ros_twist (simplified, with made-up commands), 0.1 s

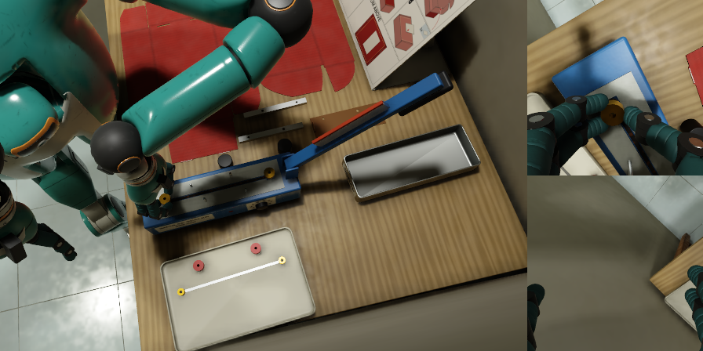R 391 -91 285, 20 -43 -88, -27 84 -48, 126, tips 0 -75 146, 12 74 147, -12 74 147. L 326 123 96, 0 0 -100, -60 80 -1, 12, tips 0 15 145, 12 -14 146, -12 -13 146. Base. Camera 643 172 829, -30 17 -94, 58 81 -5

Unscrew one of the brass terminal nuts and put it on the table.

right_twist: {linear: {x: 0.000, y: 0.000, z: 0.000}, angular: {x: 0.00, y: 0.00, z: 0.00}}
right_gripper: {position: 0.126}
right_thumb: {thumb_x: 0.000, thumb_y: 0.000, thumb_z: 0.000}
right_index: {index_x: 0.000, index_y: 0.000, index_z: 0.000}
right_middle: {middle_x: 0.000, middle_y: 0.000, middle_z: 0.000}
left_twist: {linear: {x: -0.011, y: -0.009, z: 0.001}, angular: {x: -0.03, y: 0.02, z: 2.00}}
left_gripper: {position: 0.000}
left_thumb: {thumb_x: 0.000, thumb_y: 0.009, thumb_z: 0.010}
left_index: {index_x: 0.000, index_y: -0.009, index_z: 0.010}
left_middle: {middle_x: 0.000, middle_y: -0.008, middle_z: 0.010}
cmd_vel: {linear: {x: 0.000, y: 0.000}, angular: {z: 0.00}}
